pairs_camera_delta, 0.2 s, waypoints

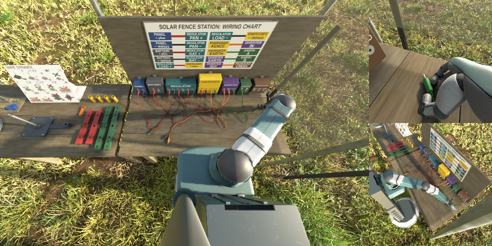R 663 -145 1061, -21 -13 97, 96 15 22, 16, tips 17 25 106, 17 69 108, 6 44 74. Base. Head 0 64. Camera 896, 0 -44 -90

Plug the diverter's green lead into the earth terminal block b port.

position x=-22 y=-23 z=+11 rotation rx=+0.0 ry=-1.1 rz=-2.3 grip=-1 thumb thumb_x=+0 thumb_y=+0 thumb_z=+0 index index_x=+0 index_y=+0 index_z=+0 middle middle_x=-1 middle_y=+0 middle_z=+0 | base forward=+0 left=+0 turn_left=+0.0
